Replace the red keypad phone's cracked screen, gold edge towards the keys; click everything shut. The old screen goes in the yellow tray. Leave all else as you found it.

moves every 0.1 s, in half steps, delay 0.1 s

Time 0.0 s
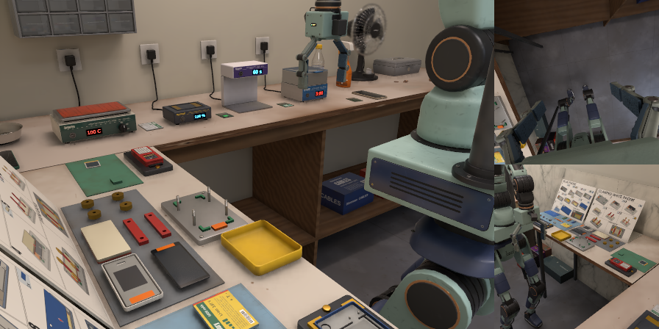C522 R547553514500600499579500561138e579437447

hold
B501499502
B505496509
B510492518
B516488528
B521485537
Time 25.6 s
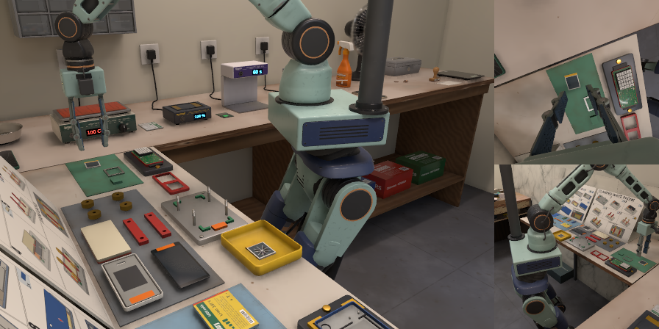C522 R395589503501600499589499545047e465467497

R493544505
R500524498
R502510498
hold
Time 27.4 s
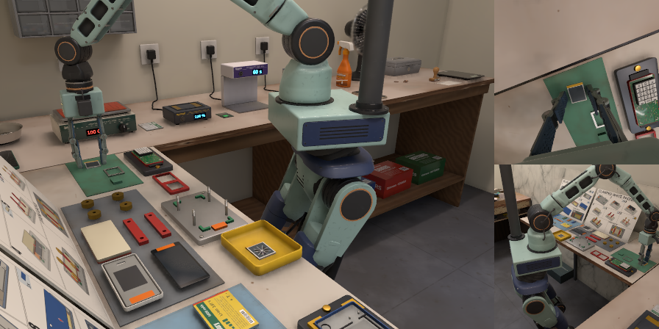C522 R393599504500600500589500545047e460473497

hold
hold
hold
hold
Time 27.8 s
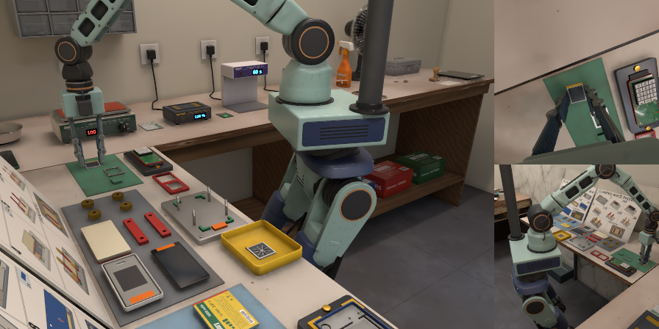C522 R393599504500600500589500545035e460473497

R500502498500500502492
hold
R500502500500500500500
R500502500
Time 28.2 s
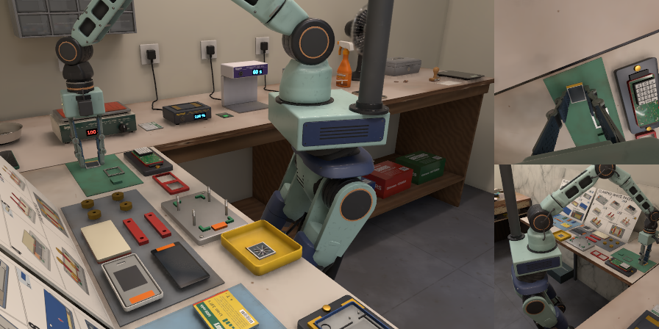C522 R393599504500600500589500545035e460473497

hold
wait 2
R500488500
R504474499
R522456498500498500500
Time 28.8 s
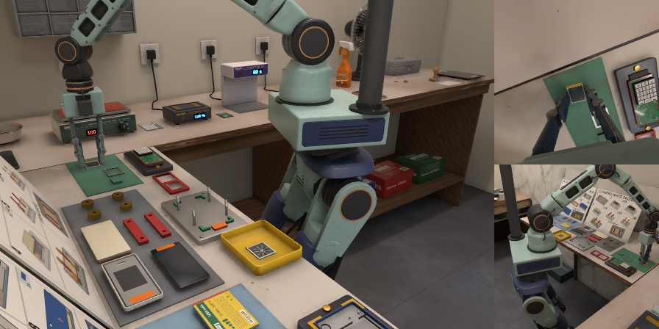C522 R393598504500600500589500545035e461471497

R544446499500496500500
R573456498500494500500
R599476497500494498500
R609494498500494498500
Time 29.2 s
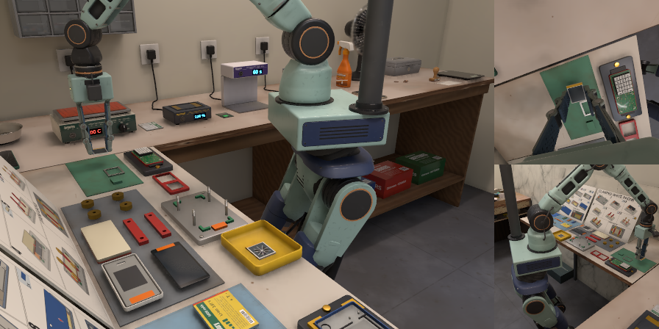C522 R402589503499600500588501548035e469461497

R609500496502492498500
R599506495502492498500
R585512498500494498500
R553518499
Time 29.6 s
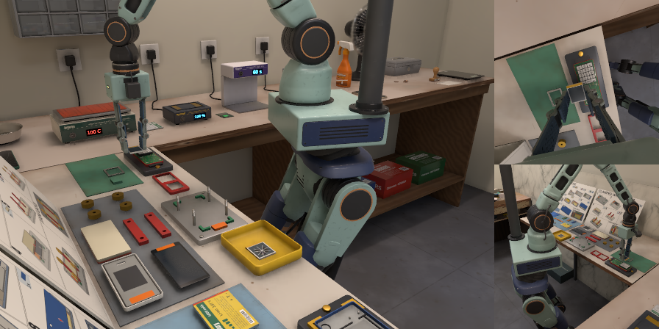C522 R428589502499600500585501553035e484449498

R526520500
R508518499
R500514500
R498510500
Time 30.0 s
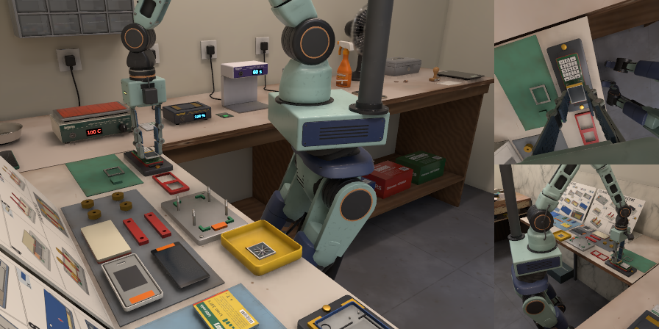C522 R433592502500600500585500553035e483450498

hold
hold
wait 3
R502502500
hold
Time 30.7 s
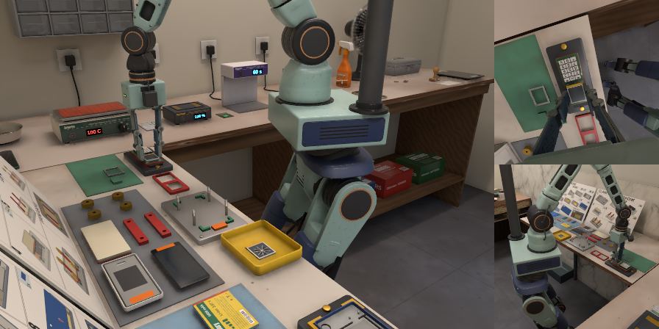C522 R433593502500600500585500553035e482451498

R500504500
hold
R500502500
R500502500
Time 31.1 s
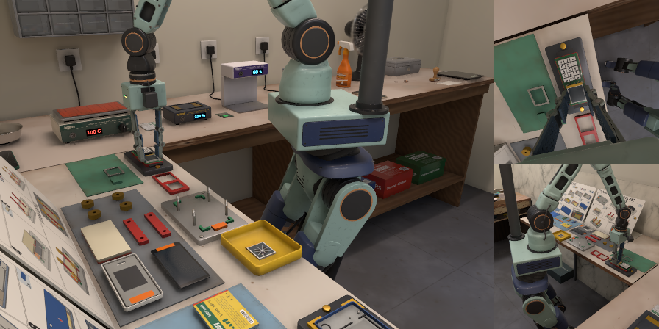C522 R433594502500600500585500553035e482451498

hold
hold
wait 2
R500500500500498500510
R500500500500498500509
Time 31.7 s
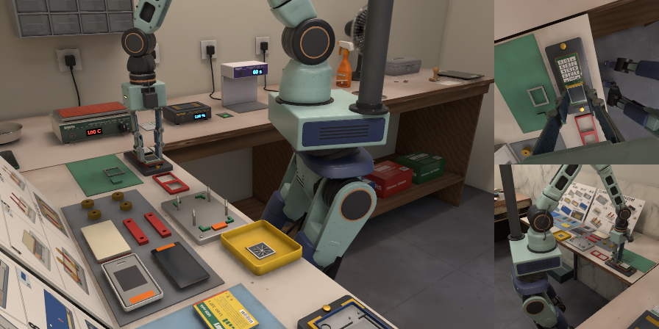C522 R433594502500600500584500554037e482451498

R500500500500500500500
hold
hold
hold
R500486500
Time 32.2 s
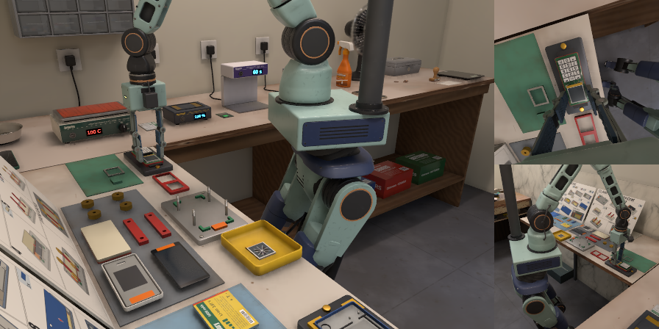C522 R433594502500600500584500554044e482451498

R495474497
R473470486
R447476473500500500508
R424490460
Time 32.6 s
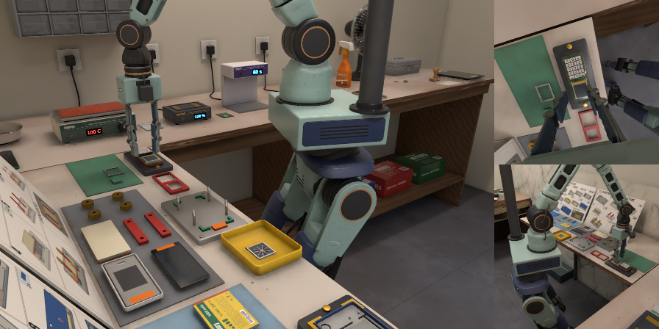C522 R429589500500600500584500554044e484450497

R413504454e452538480
R427524462e451544484
R453536476e459540487
R478532488e474526492
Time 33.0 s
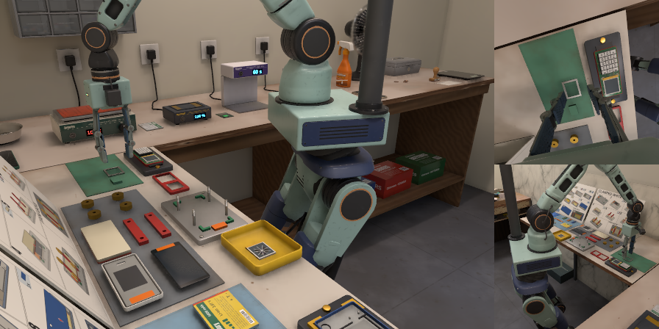C522 R412593491501600500584499554052e473459492

R493522495e487512498
Re496504503
hold
R500500500
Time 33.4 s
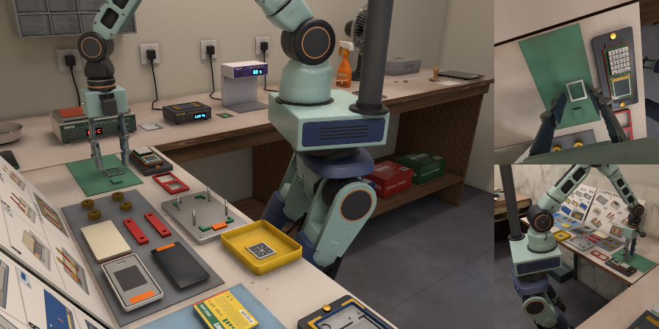C522 R411595491500600500584500554052e471461492

hold
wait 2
R500506500
R500512500
R500514500
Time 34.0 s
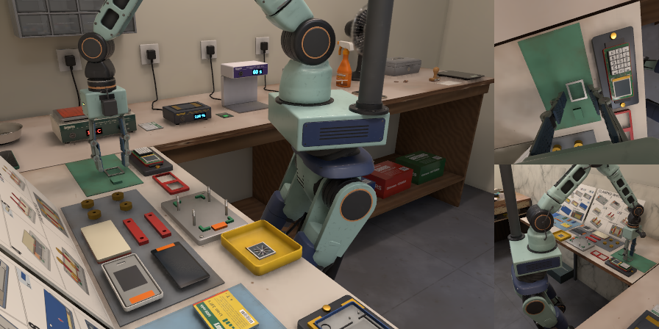C522 R411597491500600500584500554052e470462492

R500514500
R500510500
R500506500
R500502500
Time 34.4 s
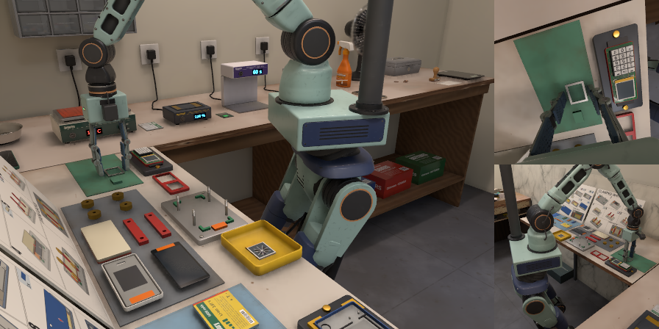C522 R411599491500600500584500554052e469463492

hold
R500500500500500500476
hold
hold
hold
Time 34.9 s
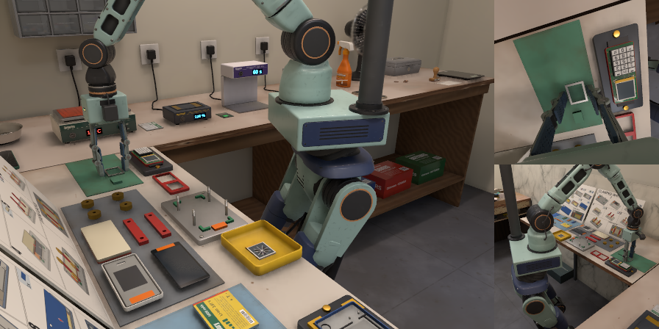C522 R411599491500600500584500554041e469463492

hold
hold
hold
hold
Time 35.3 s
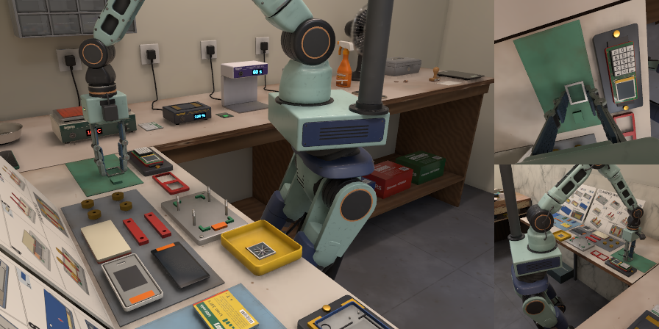C522 R411599491500600500584500554040e469463492

R500490500
R502476502
R511460506
R527450514
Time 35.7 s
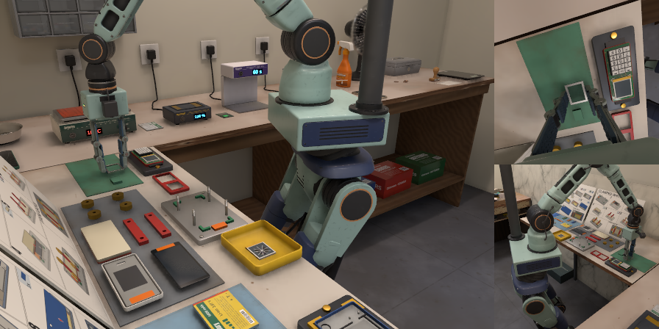C522 R412596491500600500584500554040e471461492

R551458528
R573476538
R578494541
R571506539
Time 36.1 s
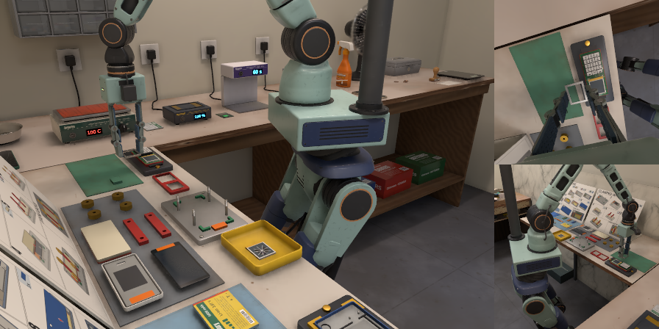C522 R424588497499600499584501554040e480452495

R549516526
R524518512
R509518505
R502514502
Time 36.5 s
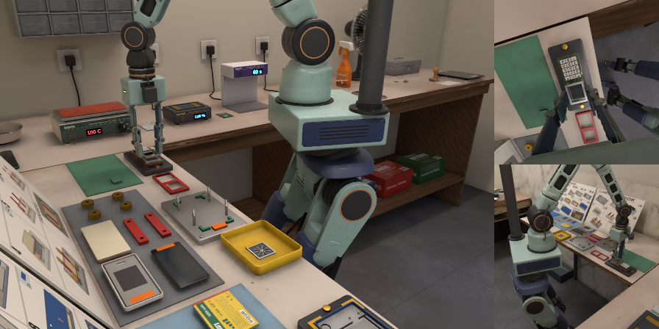C522 R433592502500600500584500554040e483450498

hold
hold
hold
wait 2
R498504500
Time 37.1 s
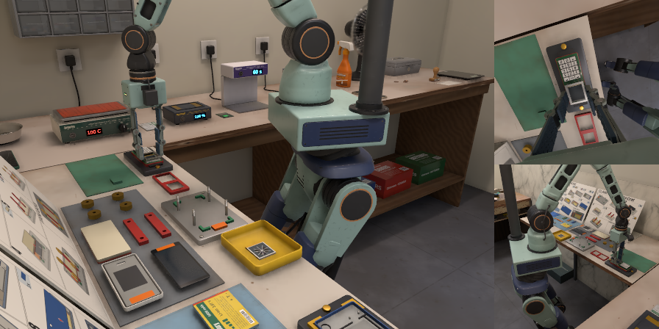C522 R433593502500600500584500554040e483450498

R498508500
R498508498
R500506498
R500508500
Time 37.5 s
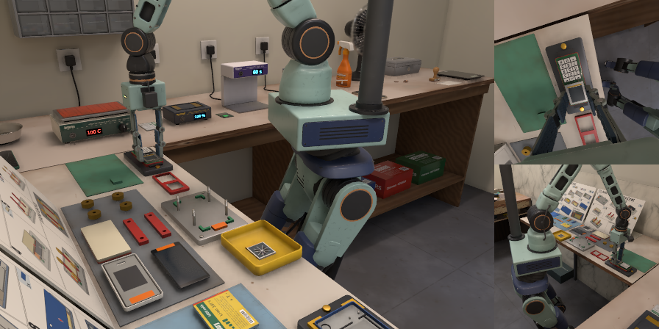C522 R433594502500600500585500553040e482451498

R500512500
R500516500
R500518500
R500520500
R500518500
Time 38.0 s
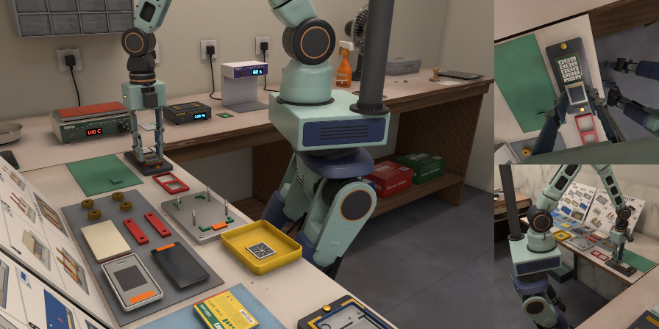C522 R433594502500600500584500553040e481451498

R500512500
R500506500
R500502500
R500498500
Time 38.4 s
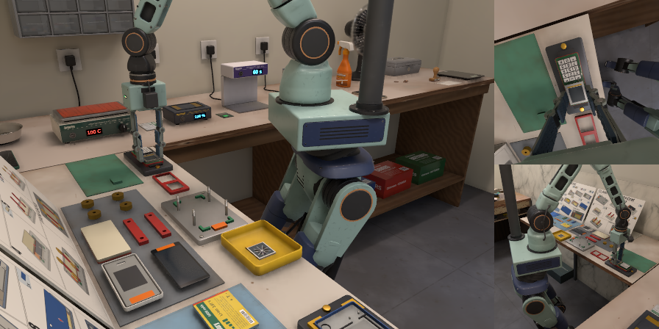C522 R433594502500600500584500554040e482451498

hold
hold
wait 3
R500496500
R500494498
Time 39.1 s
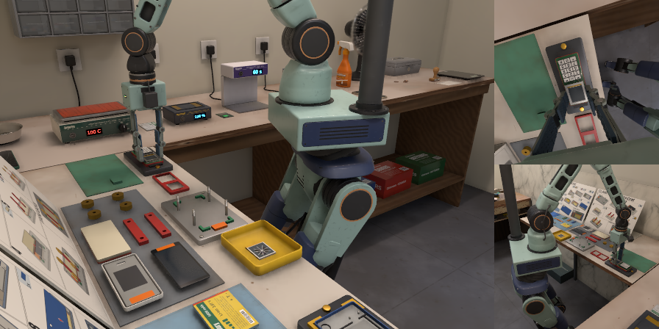C522 R433594502500600500584500554040e482451498

hold
R500500500
hold
hold
hold
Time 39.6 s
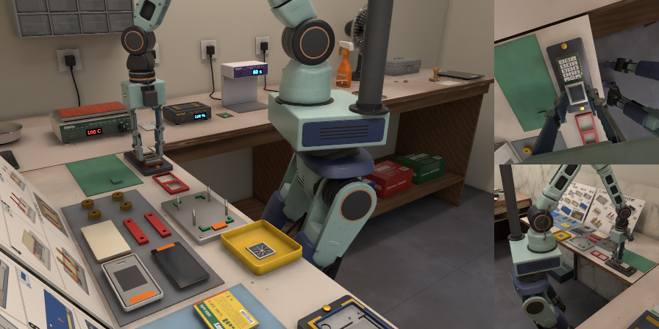C522 R433593502500600500584500554040e482450498

R500502500500502500500
R502502500
R502502500
R500502500
hold
